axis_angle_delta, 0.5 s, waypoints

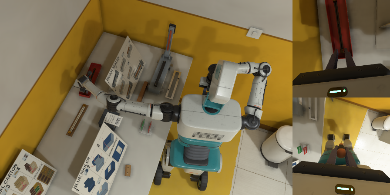R 225 -9 298, -9 -5 -99, -15 -99 6, 29. L 317 827 43, 26 17 -95, -11 -97 -21, 26. Base. Camera -682 331 1788, 50 2 -87, 11 -99 4

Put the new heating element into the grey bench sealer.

right position: 0.0 0.0 0.0; gripper: 0.0
left position: -7.9 0.0 3.9; rotation: -0.46 0.83 -0.32 8.1; gripper: 3.0
base: 0.0 0.0 0.0
